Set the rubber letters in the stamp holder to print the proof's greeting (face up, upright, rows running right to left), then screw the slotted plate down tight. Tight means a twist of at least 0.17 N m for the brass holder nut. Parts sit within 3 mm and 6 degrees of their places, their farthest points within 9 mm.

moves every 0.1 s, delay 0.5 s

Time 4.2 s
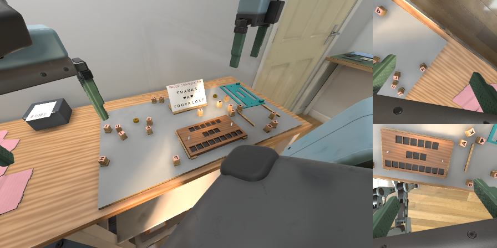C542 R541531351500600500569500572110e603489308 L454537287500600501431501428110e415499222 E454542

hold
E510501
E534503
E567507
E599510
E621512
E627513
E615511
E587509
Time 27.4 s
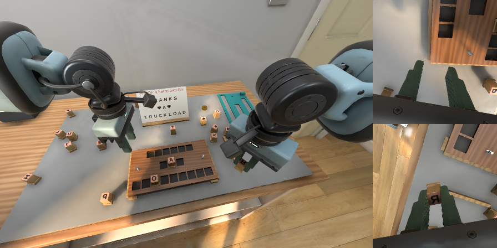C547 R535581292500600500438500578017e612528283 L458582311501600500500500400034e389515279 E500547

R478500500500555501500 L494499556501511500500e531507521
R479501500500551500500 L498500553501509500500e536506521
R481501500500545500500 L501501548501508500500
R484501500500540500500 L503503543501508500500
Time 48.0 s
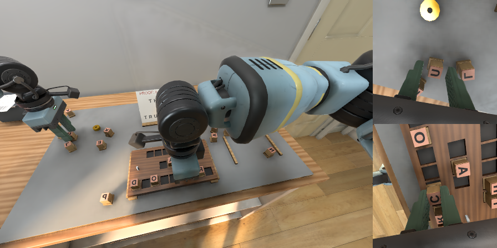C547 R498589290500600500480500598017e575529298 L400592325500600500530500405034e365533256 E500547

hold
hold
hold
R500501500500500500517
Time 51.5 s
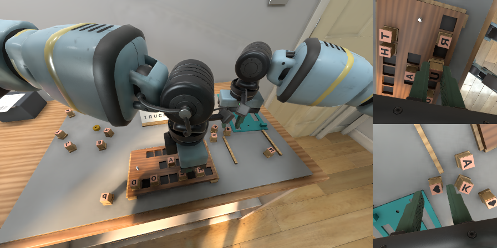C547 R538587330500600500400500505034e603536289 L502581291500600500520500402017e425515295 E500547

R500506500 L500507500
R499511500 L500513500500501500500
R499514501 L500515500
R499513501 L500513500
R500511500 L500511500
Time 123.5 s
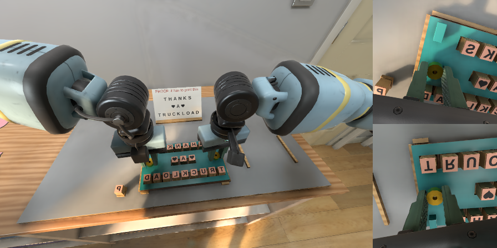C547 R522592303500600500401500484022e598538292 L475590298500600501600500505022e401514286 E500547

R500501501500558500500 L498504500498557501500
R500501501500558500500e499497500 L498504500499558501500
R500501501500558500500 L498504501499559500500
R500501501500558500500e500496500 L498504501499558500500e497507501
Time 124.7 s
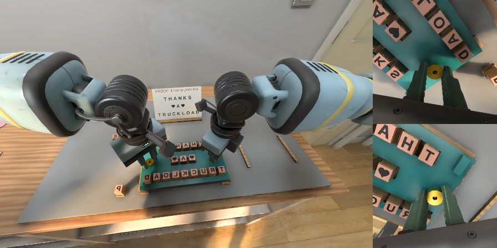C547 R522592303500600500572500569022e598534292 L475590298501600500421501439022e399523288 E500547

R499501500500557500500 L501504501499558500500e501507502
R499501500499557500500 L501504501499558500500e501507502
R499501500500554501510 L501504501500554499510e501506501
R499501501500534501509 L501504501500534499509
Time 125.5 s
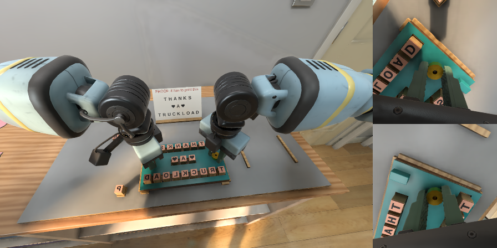C547 R522592303500600500560500420022e598532292 L475590298500600500449500586022e399527289 E500547

R500500500500455500500 L499500501500455500500
R500500500500445500500 L499500501500445500500e500496499
R500500500500443500500 L499500501501443500500
R500500500500442500500e500501500 L499500500501442500500e500493498
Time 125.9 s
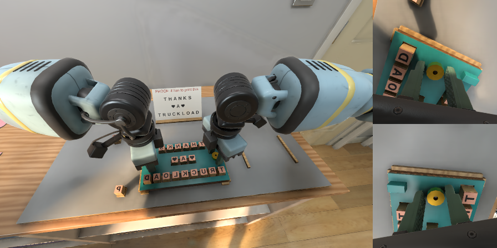C547 R522592303500600500543500409031e598532292 L475591298500600500467500594031e399528289 E500547

R500501500500443500500 L499501499500443500500
R500500500500443500500 L499499500500443500500
R500499500500443500500e500501500 L499499500500443500500e499493498
R500500500500443500500 L499500500500443500500
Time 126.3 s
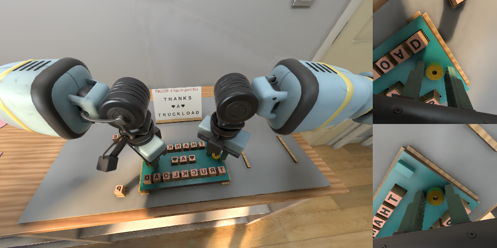C547 R522592303500600500589500453031e598534292 L475591299500600500417500556031e399528289 E500547

R500500500501442500500 L499500499500443501500
R500501500501442500500e500502500 L500501499500442501500e500493499
R500500500500443500500 L500500499501442500500
R500500500500443500500 L500500499501443500500
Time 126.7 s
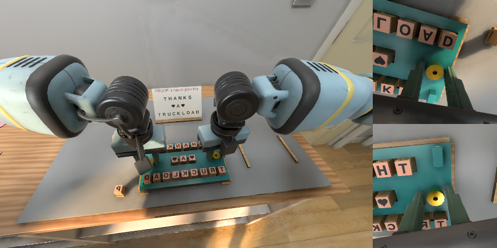C547 R522592303500600500594500535031e598534292 L474590298500600500403500475031e398525288 E500547

R500500500500443500500e500501500 L500500499500443500500e501494499
R501500500500443500500 L500500499500443500500
R500500500500443500500 L500500499500443501500
R500501500500442500500e500502500 L500501499500443501500e503492499
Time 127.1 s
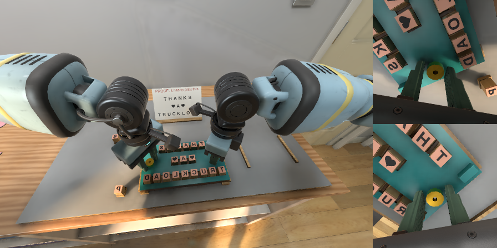C547 R522592303500600500535500594031e599535292 L474590298500600500455500411031e399522288 E500547

R500500500501443500500 L501500500501443500500
R500500500501443500500 L501500499501442500500
R500500500500442500500e500501500 L501500499500442500500e504493499
R500500501500443500500 L501500500500443500500
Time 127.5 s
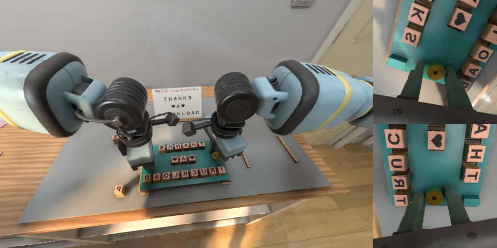C547 R522592303500600499454500589031e599536292 L474591298500600500537500407031e399520287 E500547

R500500501500443500500 L501499501500443500500e503490498
R500500500500442500500 L501500500500442501500
R500500500500442500500e500499500 L501500501500442501500
R500500500500443500500 L501500501500443501500
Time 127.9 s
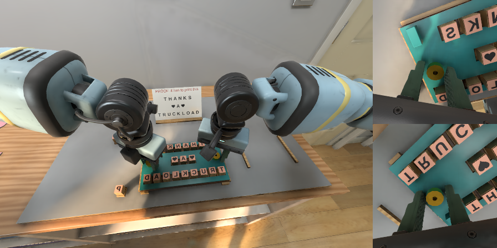C547 R522592303500600500403500524031e599537292 L475591297500600500594500466031e400517287 E500547

R500500500500447501500 L500500501501447500500
R500500500500466501500 L500500500501466500500e503493498
R500500500500487500500 L500500500500487500500
hold
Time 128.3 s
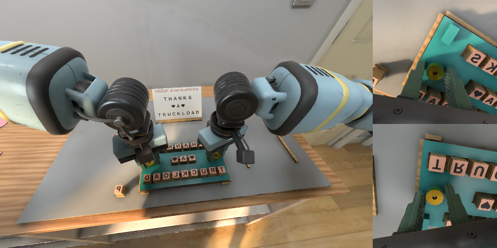C547 R522592303500600500418500443031e598538292 L475591297500600500588500548031e402513286 E500547

R500500500
R500500500500501500469 L500500500500501500469
hold
L500500500500500500500
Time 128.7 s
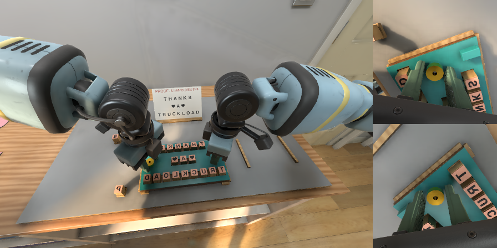C547 R522592303500600500466500406031e599539292 L475591298500600500544500590031e403510286 E500547

hold
R500500500500504500500 L500500500500504500500
R500500500500523500500e500498500 L500500499500524500500
R500501500500544500500 L500500499500545500500
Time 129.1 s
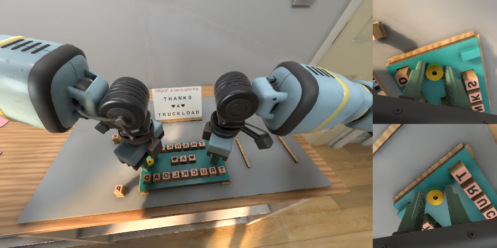C547 R522592303500600499466500406025e598539292 L475590298500600500544500590023e403510286 E500547

R500500500500555500500e500497500 L500500499499555500500e496507502
R500500500500557500500 L499500499499557500500
R500500500500558500500 L499500500500557499500
R500500500500558500500e500497500 L499500500500557499500e496508501
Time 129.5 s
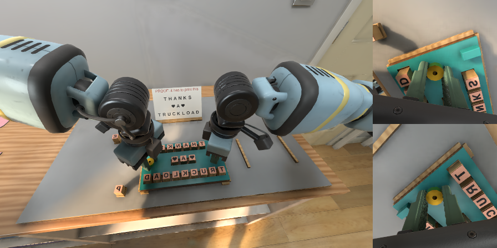C547 R522592303500600499460500408023e598539292 L475590298500600500549500587022e403510286 E500547

R500500500500558500500 L499500500499558500500
R500500500500557500500 L499500500499557500500
R499500500499557500500e499497500 L499500500499557499500e497507500
R499500500499557500500 L499500500499558499500
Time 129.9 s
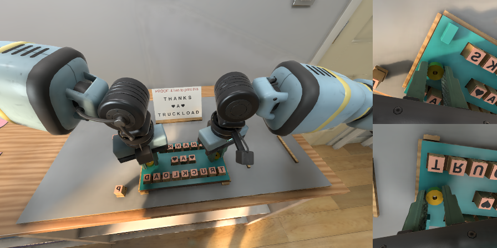C547 R522592303500600500407500464023e599538292 L475591297500600500597500525022e402513286 E500547

R499500500500558500500 L499500500499558499500
R499500500500558500500e500497500 L499500500499558499500e498508501
R499500500500557500500 L500500500499557500500
R499500500500557500500 L500500500499557500500e500504501
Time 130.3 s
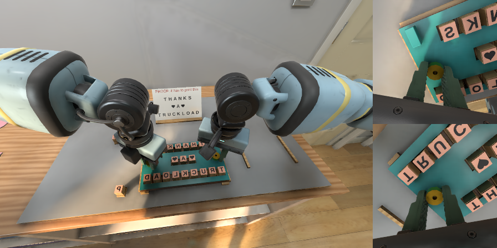C547 R522592303500600500411500546023e599538292 L474591298500600500583500445022e400518287 E500547

R500500500500557500500 L500500501499557499500
R499500500500558500500e500496500 L500500500499558499500
R499500501500558500500 L500500500499558500500
R500500501500557500500 L500500500499557500500e500503501
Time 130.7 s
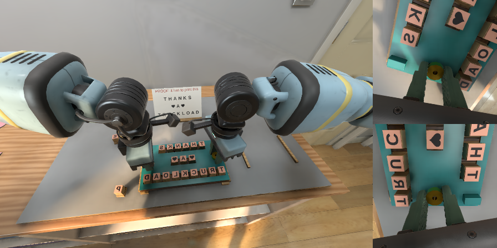C547 R522592303500600500476500597022e599536292 L474591298500600500513500401022e399520287 E500547

R500500501500558500500 L501500500499557500500
R500500501500558500500 L501500500499558500500
R500500501500558500500e500496500 L501500500499558500500e501505502
R500500501500557500500 L501500500499557500500
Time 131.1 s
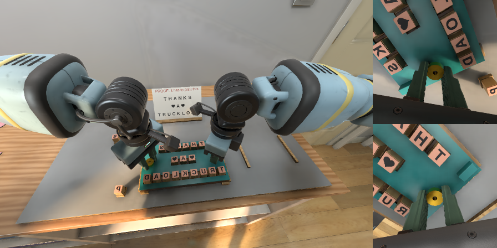C547 R522592303500600500557500582022e598535292 L474590298500600500435501424022e398523287 E500547

R500500501500557500500 L501500500499557500500
R500500501500557500500e500497500 L501500500499557500500e499502501
R500500501500557500500 L501500500500557499500
R500500501500553500510 L501500500500553499510
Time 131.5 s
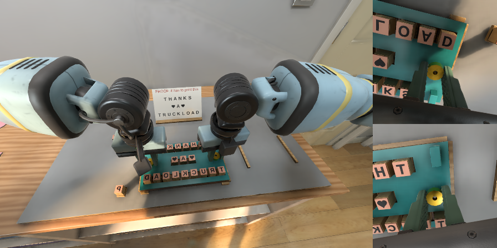C547 R522592303500600500599500512022e598535292 L475591298500600500400500499022e398526288 E500547

R500500501500534500509e499497500 L500500500499534500509
R500500500500513500500 L500500500500513500500
hold
hold
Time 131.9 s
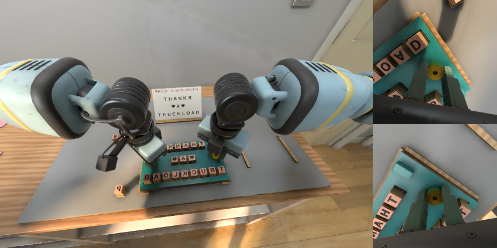C547 R522592303500600500575500434022e598533292 L475591298500600500433500574022e399527289 E500547

hold
R500500500500496501500 L500500500500496500500
R500500500500477500500 L500500500500477500500e499494499
R500500500500456500500 L500500500500456500500
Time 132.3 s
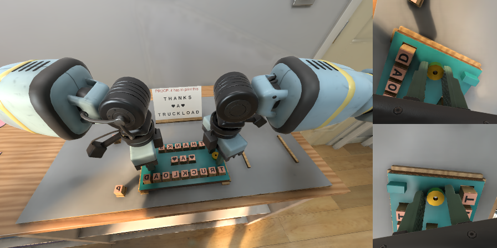C547 R522592303501600500542500409031e598532292 L475590298500600500468500595022e399529289 E500547

R500500500500445500500 L499500501500445500500
R500501500500443500500e501504500 L499501501500443500500e501497499
R500500500500442500500 L499500500500442500500
R500500500500442500500e500501500 L499500500500442500500e499494498
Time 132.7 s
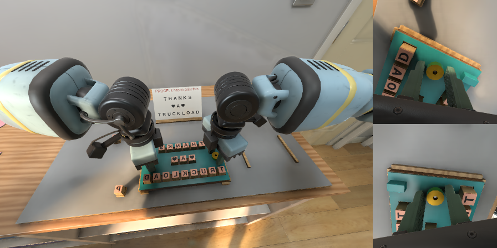C547 R522592303500600500548500412031e598532292 L475591298500600500462500592031e399529289 E500547

R500500500500443500500 L499500500500443501500
R500500500500443500500 L499500500500443501500
R500500500501443500500e501501500 L499500500501442500500e501495499
R500500500501443500500 L499500499501443500500
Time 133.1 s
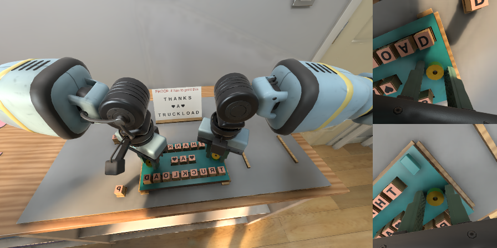C547 R522592303500600500596500473031e598534292 L475591299500600500407500537031e399527289 E500547

R500500500500442500500 L499499499501443500500e500492498
R500501500500443500500 L500500499500443500500
R500500500500443500500e501502500 L500500499500442500500
R500500500500442500500 L500500499500442500500
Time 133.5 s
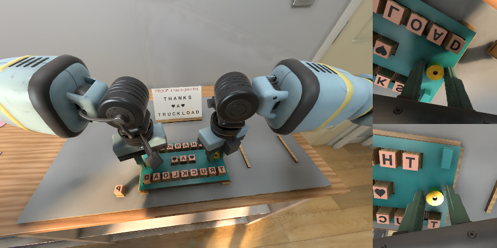C547 R522592303500600499584500554031e598535292 L474591298500600500411500455031e399525288 E500547

R500500500500442500500e499500500 L500500498500443501500e502492499
R500500500501443500500 L501500499500443501500
R500500500501443500500 L501500500501443500500e504492499
R500500500500443500500 L501500499501443500500
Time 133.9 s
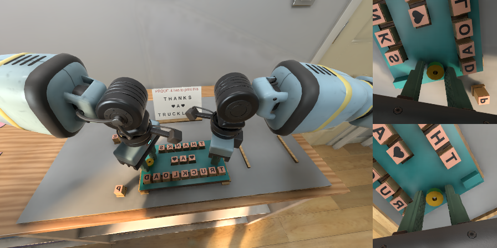C547 R522592303500600500515500599031e599536292 L474591298500600500475500403031e399522287 E500547

R500500501500443500500e500500500 L500500499500443500500
R500500500500443500500 L501500500500442500500
R500500500501443500500 L501500500500443501500e504490499
R500500500501443500500 L501500500500443501500
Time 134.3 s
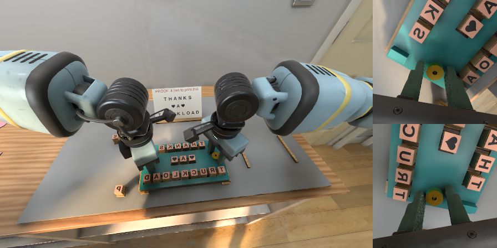C547 R522592303500600500436500577031e599537292 L474591298500600500556500417031e399520287 E500547

R500500500500442500500e500499500 L501499501501443500500
R500500500500443500500 L501500501501443500500
R500500500500443500500 L501500501500442500500e505490498
R500500500500447500500 L500501500500446500500
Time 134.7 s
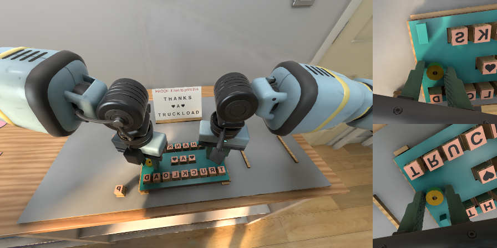C547 R522592303500600499400500503031e598537292 L475591297500600500599500487031e400517287 E500547

R500500500500466500500 L500500500500466500500
R500500500500487500500
L500500500500498500500
hold
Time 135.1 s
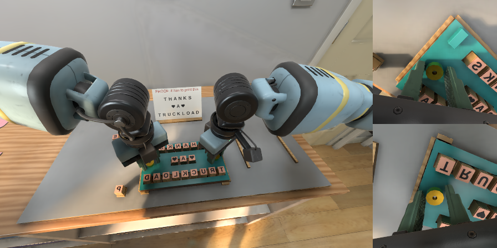C547 R522592303500600500431500427031e598538292 L475591298500600500576499565031e402513286 E500547

hold
R500500500500501500469 L500500500500501500469
hold
R500500501500500500500
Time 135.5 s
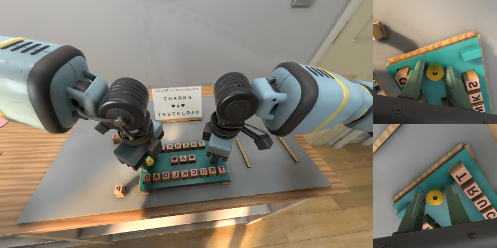C547 R522592303500600500467500406031e598539292 L475591298501600500544500590031e403510286 E500547

hold
R500500501500504500500 L500500500500504500500
R500500501500524500500e502495499 L500500500500523500500
R500500501500545500500 L500500500500544500500
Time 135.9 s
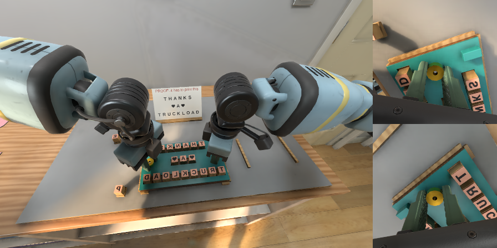C547 R522592303500600500466500406023e598539292 L475591298500600500544500590022e403510286 E500547

R500500501500555500500 L500500500500555500500
R500500500500557500500 L499500499499557500500
R500500500500557500500e500497500 L499500499499557500500e498508501
R500500500500557500500 L499500499499558500500
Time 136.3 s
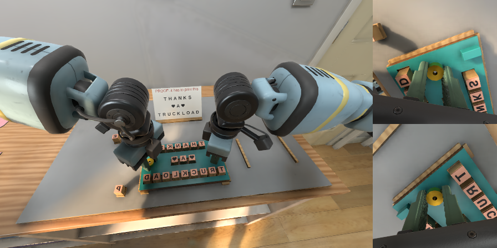C547 R522592303500600500460500408023e598539292 L475591298500600500550500587022e403511286 E500547

R500500500500557500500 L499500500499557500500e497507501
R500500500500557500500 L499500500499557500500
R500500500500558500500e500497500 L499500500499558499500e496505500
R500500500500558500500 L499500500499557499500
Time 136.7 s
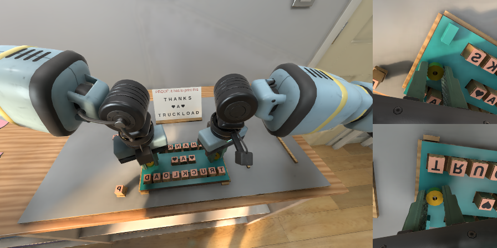C547 R522593303500600500407500464023e598539292 L475591298500600500597500526022e401515287 E500547

R500500500500557500500 L499500500499557499500
R500500500499557500500e499497500 L500500501499557499500e498507501
R500500500499558500500 L500499501499558500500
R500500501500558500500 L500499501500558500500
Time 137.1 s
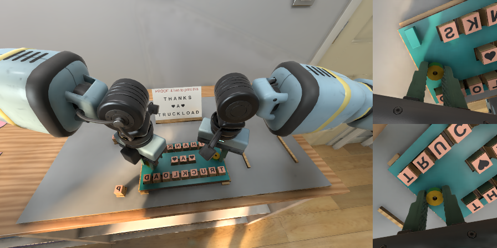C547 R522592303500600500411500546023e599537292 L474591298500600500583500444022e400518287 E500547

R500500500500557500500e499497500 L500500501500557499500e498506500
R500500501500557500500 L500500501499557499500
R500500501500557500500 L500499501499557500500
R500500501499557500500e499497500 L501499501499558500500e499503501
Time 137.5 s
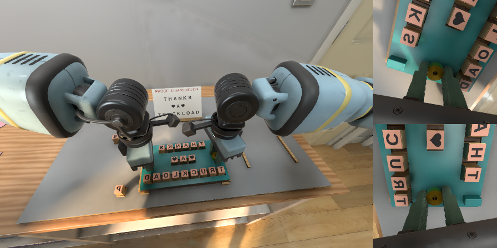C547 R522592303500600500476500597022e599537292 L474591298500600500514500401022e399521287 E500547

R500500501499558500500 L501500500499558500500
R500500501500558500500 L501500500500557500500
R500500501500557500500e500497500 L501500500500557500500e499503501
R500499501500558500500 L501499500499558500500
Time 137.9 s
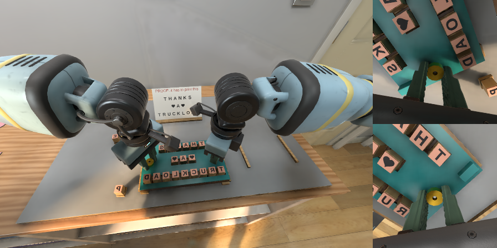C547 R522592303500600500557500582022e599535292 L474591298500600500435500424022e399523288 E500547

R500499501500558500500 L501499500499558500500
R500499501500557500500e500496500 L501499500499557500500e500504502
R500500501500557500500 L501500500499557500500
R500500501500554500500 L501500499500554500500e501503501
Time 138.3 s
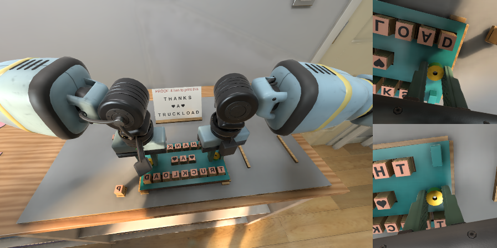C547 R522592303500600500599500512022e598535292 L475591298500600501400500498022e398526288 E500547

R500500501501534500500 L501500500500534500500
R500499501500513500500
L501499500499502500500
hold
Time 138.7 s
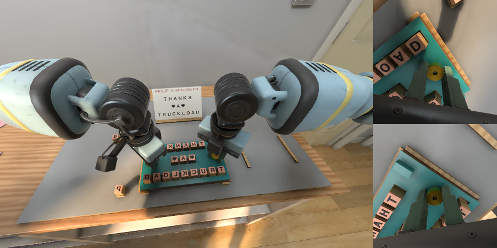C547 R522592303500600499575500434022e598534292 L475591298500600500432500574022e399528289 E500547

hold
hold
R500500501501499500510 L500500500500500499510
R500500501501499500509 L500500500500500499509
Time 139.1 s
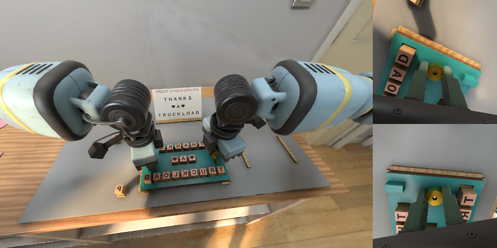C547 R522593303500600500542500409022e598533292 L475592298500600500467500594022e399529289 E500547

L500499500
hold
R500500500500496500500 L500500500500496501500
R500500500500477500500 L500500500500476501500
R500500500500455500500 L500500501500455500500e500495499
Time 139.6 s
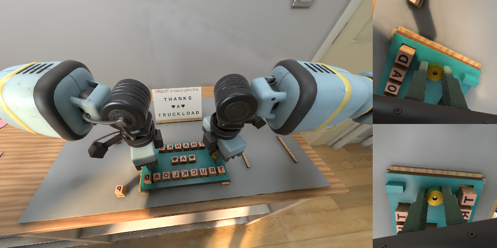C547 R522593303500600500542500409030e598533292 L475592298500600500468500595024e399529289 E500547

R500500500500444500500e501501500 L499500501501445500500
R500500499500443500500 L499500501501443500500
R500499500500443500500 L499500500500442500500
R500500500500443500500e500502500 L499500500500442500500e501496499
